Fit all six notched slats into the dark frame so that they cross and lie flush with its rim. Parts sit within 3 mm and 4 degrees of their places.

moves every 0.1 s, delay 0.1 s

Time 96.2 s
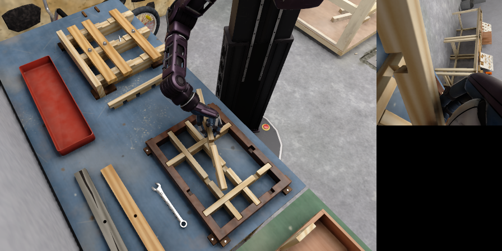C557 R521694367516578440596501527013t513526604i520552605m505552605r491535547l482534543e495643448

R536509491500478500500e490498460
R525512493500485500500e497500469
R514513496500491500500
R506511498
R502507500
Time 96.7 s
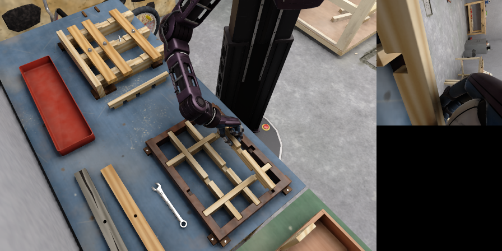C557 R538699363536578449582500558013t513526604i520552605m505552605r491535547l482534543e492643431

hold
hold
R501500500
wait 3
R501501500
R501503499500499499500t500512496m500493497r500501499l500501499
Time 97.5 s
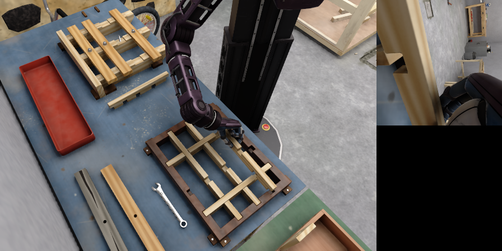C557 R539701363536578449581500558013t513526604i520552605m505552605r491535547l482534543e493644430

R501505499
R501505499500498499500
R500506500
R500505500
R501505499
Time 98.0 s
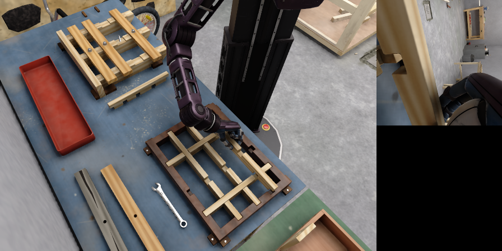C557 R539703362539578450580499560013t513526604i520552605m505552605r491536547l482535542e494645429

R501505499
R501506500
R501505501
R501505500
R501505500
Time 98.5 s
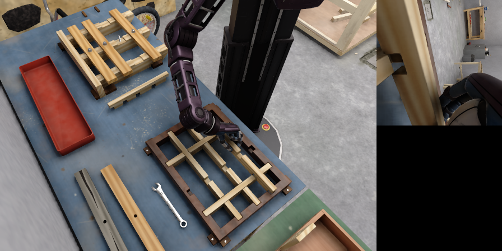C557 R539706362538578450580499560013t513526604i520552605m505552605r491536547l482535542e495646428

R501504500
hold
hold
hold
R500500501
R500501501501499500500
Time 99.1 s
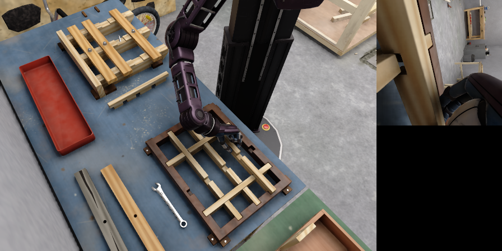C557 R539708362538578450580499560013t513526604i520552605m505552605r491536547l482535542e496646427

R501502500
R501503500
R501505500
R501505500
R501505500
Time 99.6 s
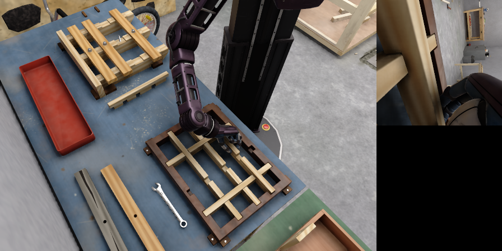C557 R539710362539578451579498561013t513526604i520552605m505552605r491536547l482535542e497646426

R501506500
R501506500
R501505500
R501505500
R501504500
